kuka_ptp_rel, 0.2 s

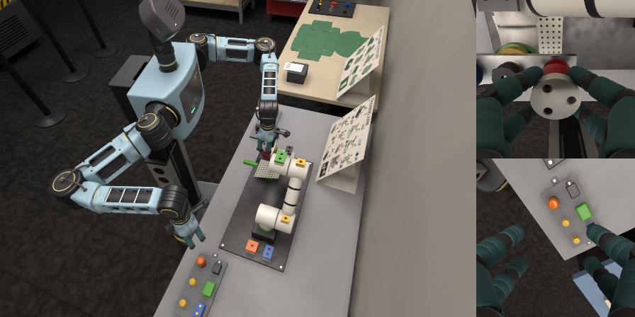R joints 98 131 -94 137 -92 95 -134, 220 -461 1074, 0 0 -100, 76 -64 0, 58, tips 18 -37 131, 19 37 131, -19 37 131, -19 -37 131. L joints 84 17 -97 100 -97 83 -17, 402 -6 1000, 0 0 -100, -18 -98 0, 22, tips 19 19 130, 19 -19 130, -19 -21 130, -19 21 131. Torso joints 805. Base. Camera 486 -736 1896, -17 58 -80, 98 21 -6

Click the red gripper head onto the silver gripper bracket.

R: PTP_REL {A1 -0.01, A2 -0.05, A3 -0.03, A4 -0.06, A5 -0.01, A6 -0.01, A7 0.00}
L: PTP_REL {A1 -0.33, A2 -0.10, A3 -0.29, A4 -0.19, A5 -0.36, A6 -0.32, A7 0.00}
L: GRIP(7.4)
